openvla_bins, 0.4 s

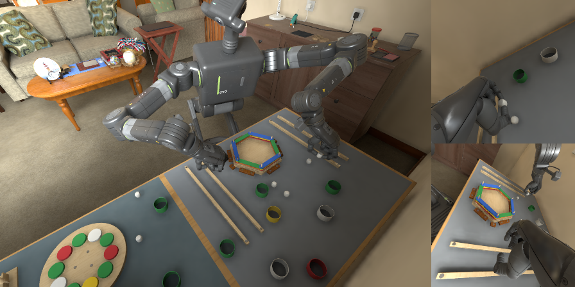R -13 85 719, 0 71 71, 97 -17 18, 17, tips 17 24 107, 17 70 108, 6 44 74, -10 40 66, -22 39 60. L 380 48 754, 4 71 70, -83 -37 42, 5, tips 18 -32 107, 18 -60 109, 7 -45 63, -10 -43 56, -22 -42 51. Base. Camera 637, -3 -71 -70

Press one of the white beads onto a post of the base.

78 167 97 129 169 167 45 128 128 128 128 128 128 128 128 128 128 128 128 128 128 128 57 111 138 128 141 140 0 128 128 128 128 128 128 128 128 128 128 128 128 128 128 128 128 128 128
